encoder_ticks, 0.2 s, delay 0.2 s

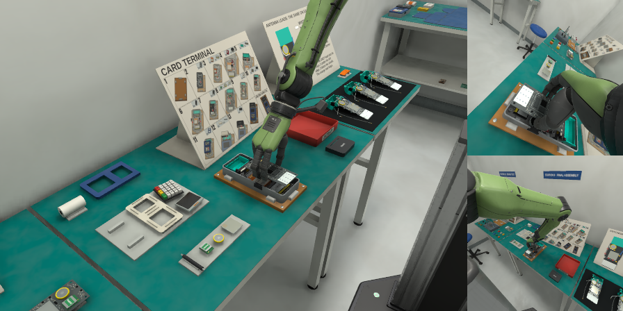R joints -52 62 87 -2 67, 221 -509 885, -2 0 -100, 99 -12 -2, 55, tips 15 12 125, 23 82 125, 6 82 125, -10 43 56. Torso joints 895. Base. Camera 898 -182 1443, -69 -45 -57, -54 84 0
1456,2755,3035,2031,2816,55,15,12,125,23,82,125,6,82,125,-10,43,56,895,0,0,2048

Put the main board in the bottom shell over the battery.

1456,2756,3033,2033,2817,40,16,26,123,23,73,125,6,76,123,-10,43,56,889,0,0,2048
